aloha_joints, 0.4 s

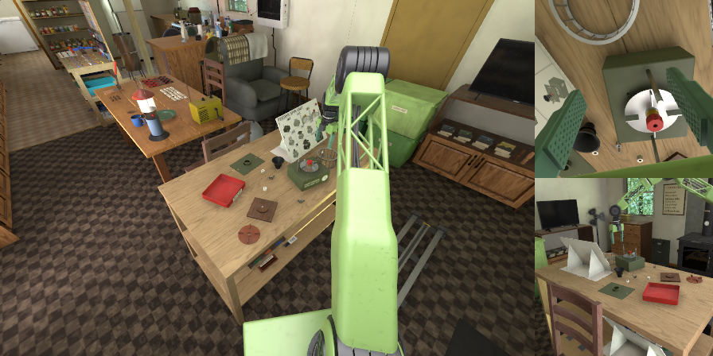R joints 16 56 73 0 51 47, 1004 -276 198, 0 0 -100, -89 -45 0, 84. Torso joints 816. Base. Head -8 43. Camera 22 183 892, 72 -10 -68, -14 -99 0
[0.285, 0.977, 1.276, 0.002, 0.894, 0.819, 0.81, 0.816, 0.000, 0.000, 0.000, -0.140, 0.752]

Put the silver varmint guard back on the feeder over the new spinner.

[0.303, 1.041, 1.187, 0.003, 0.915, 0.199, 0.81, 0.816, 0.000, 0.000, 0.000, -0.142, 0.751]
